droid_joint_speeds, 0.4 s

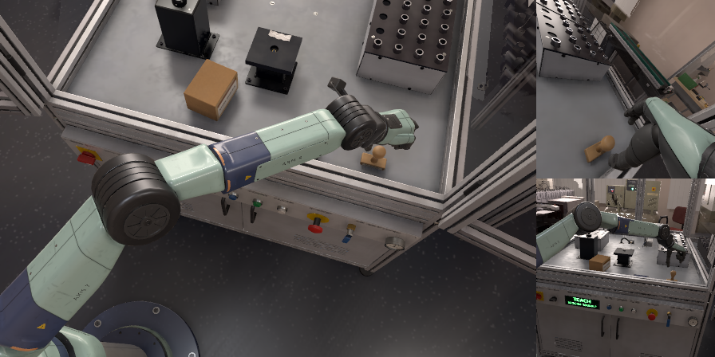R joints 32 66 -23 38 15 32 9, 677 -557 877, 10 -13 -99, 62 -76 17, 68, tips 16 4 126, 20 94 128, 5 80 124, -10 40 66, -22 39 60. Camera 167 -399 1683, 39 8 -92, 28 -96 3

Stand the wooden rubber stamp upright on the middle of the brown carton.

[0.00, 0.00, 0.00, 0.00, 0.00, 0.00, 0.00, 0.00, -0.002, -0.009, -0.001, 0.008, 0.015, -0.005, 0.000, 0.019, -0.003, 0.000, 0.000, 0.000, 0.000, 0.000, 0.000]
